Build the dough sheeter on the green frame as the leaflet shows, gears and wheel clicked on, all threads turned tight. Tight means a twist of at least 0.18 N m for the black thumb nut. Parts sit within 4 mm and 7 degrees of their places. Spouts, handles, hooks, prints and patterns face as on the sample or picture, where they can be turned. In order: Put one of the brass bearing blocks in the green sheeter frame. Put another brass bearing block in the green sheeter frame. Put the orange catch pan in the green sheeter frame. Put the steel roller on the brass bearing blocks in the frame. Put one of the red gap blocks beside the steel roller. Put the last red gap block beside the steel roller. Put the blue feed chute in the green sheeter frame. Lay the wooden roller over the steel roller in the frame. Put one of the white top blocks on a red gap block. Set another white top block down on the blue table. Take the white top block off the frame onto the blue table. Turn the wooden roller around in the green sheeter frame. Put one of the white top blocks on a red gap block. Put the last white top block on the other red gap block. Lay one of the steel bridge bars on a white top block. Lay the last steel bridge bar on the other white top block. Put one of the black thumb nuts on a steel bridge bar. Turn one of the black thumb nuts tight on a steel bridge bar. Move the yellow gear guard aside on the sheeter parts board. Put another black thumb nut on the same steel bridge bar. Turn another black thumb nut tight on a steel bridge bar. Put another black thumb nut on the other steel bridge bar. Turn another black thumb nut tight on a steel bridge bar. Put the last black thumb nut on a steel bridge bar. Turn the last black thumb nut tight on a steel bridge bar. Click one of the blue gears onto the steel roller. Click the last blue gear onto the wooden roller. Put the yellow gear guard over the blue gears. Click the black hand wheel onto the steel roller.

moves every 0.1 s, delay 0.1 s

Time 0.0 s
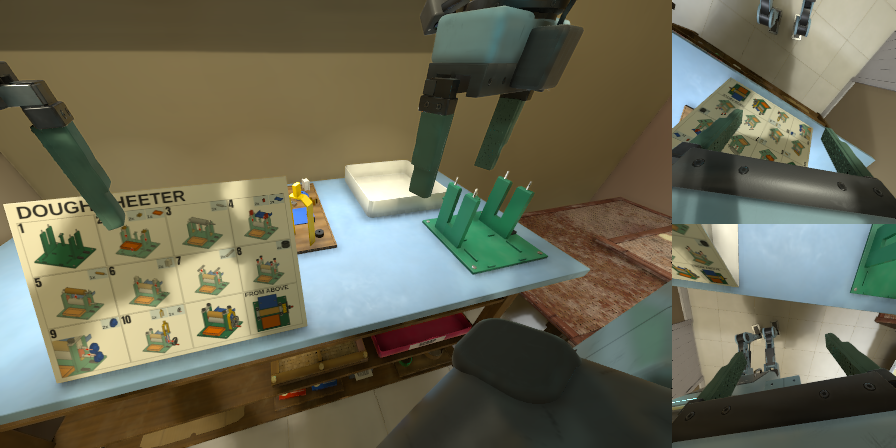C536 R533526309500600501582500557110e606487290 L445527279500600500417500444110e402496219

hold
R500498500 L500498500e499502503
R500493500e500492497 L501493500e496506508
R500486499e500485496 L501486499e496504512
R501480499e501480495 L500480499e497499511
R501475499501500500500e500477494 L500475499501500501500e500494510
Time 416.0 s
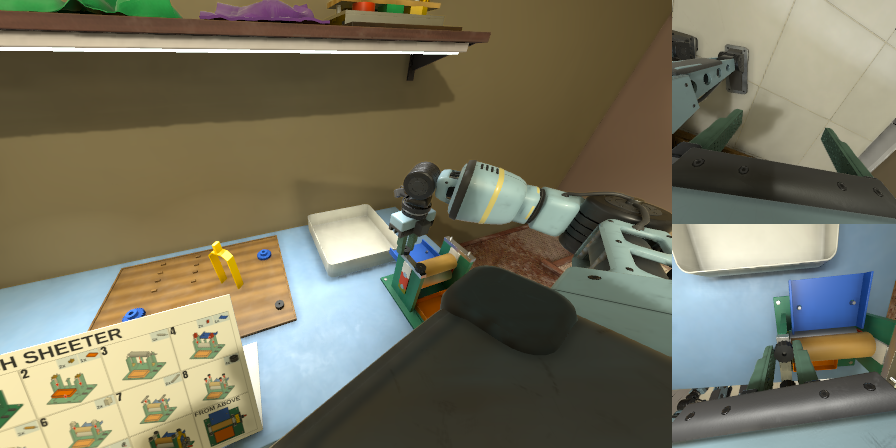C536 R550610371500600501593500537025e611556323 L436760181501600500417501444110e444630167

R500500497500550500500
R499500497500550500500
R499500497499550500500
R498500497499550501500e500497500
R498500497500550501500
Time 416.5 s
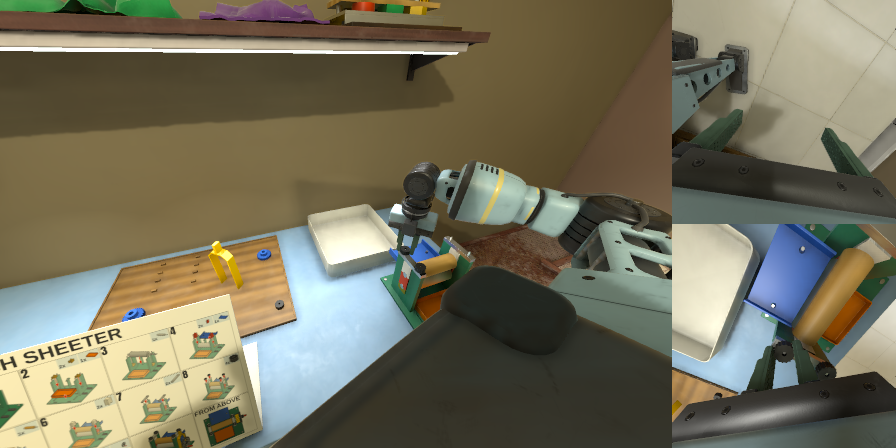C536 R550610371501600501584500446025e611557323 L436760181501600500417501444110e444630167

R498500497500550501500
R498500497500550501500
R497500498500548501500
R497500498500531501500
R497500498500511501500
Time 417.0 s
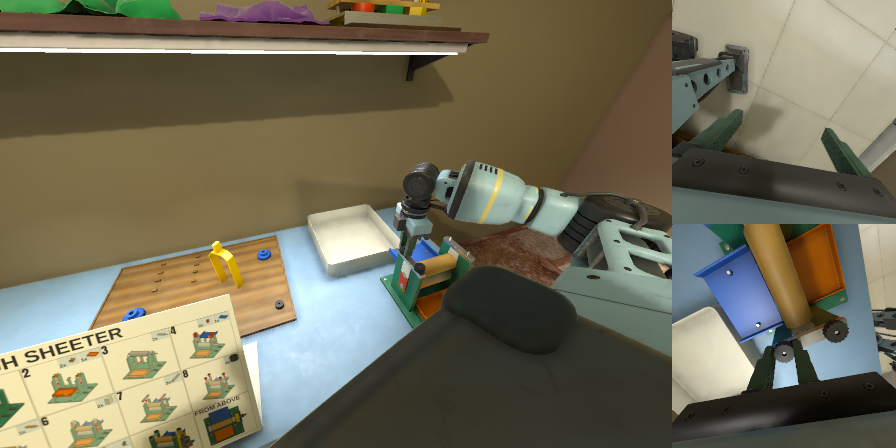C536 R550610371501600501509501400025e611556324 L436760181501600500417501444110e444630168

hold
hold
R499500500500500500500
hold
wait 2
R500500500500500500500
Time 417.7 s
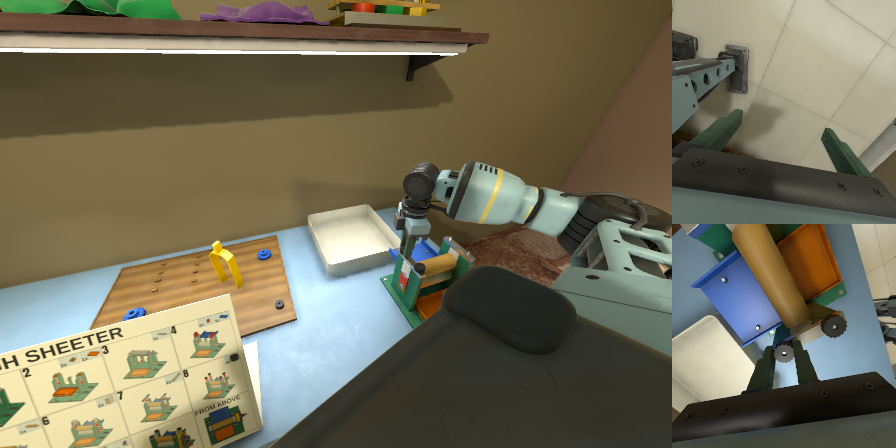C536 R551610371501600501503500400025e611556324 L436761181501600500417501444110e444630168

hold
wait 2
R498500500500478501510
R497500499500458501507
R498500498500451500500
R499500499500450500500
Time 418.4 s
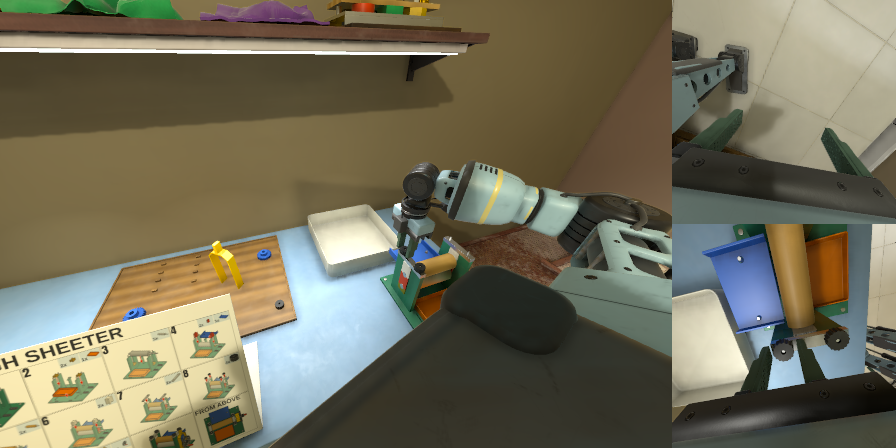C536 R550610371500600501542501409035e611556324 L436761181501600500417501444110e444630168

R500500500500450500500
R500500501500450500500
R500500500500450500500
R500500500499450500500
R501500500499449500500
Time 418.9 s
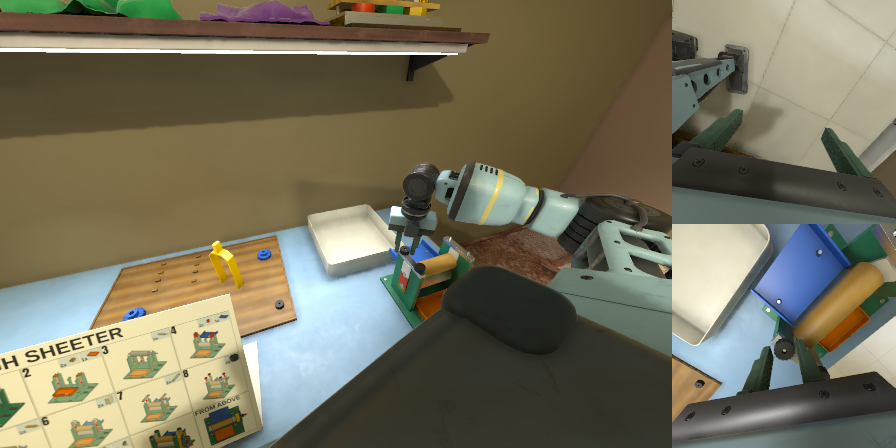C536 R550610371500600501598500482032e611557324 L436761181501600500417501444110e444630168

R500500500500449500500
R500500500500450500500
R500500500500450500500
R500500500500450500500e499497501
R500500500500450500500
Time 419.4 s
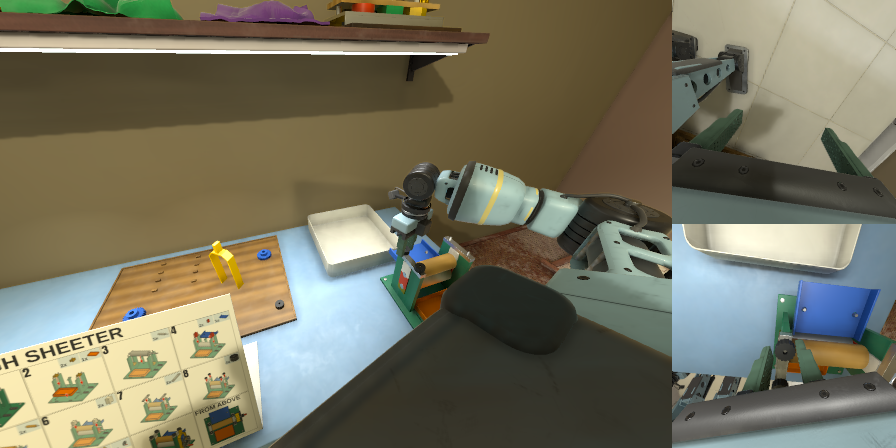C536 R550611371500600501572500570032e611557324 L436761181501600500417501444110e444630168

R500499500500450500500
R500500500500449499500
R500500500500449500500
R500500500500450500500
R500500500500450500500
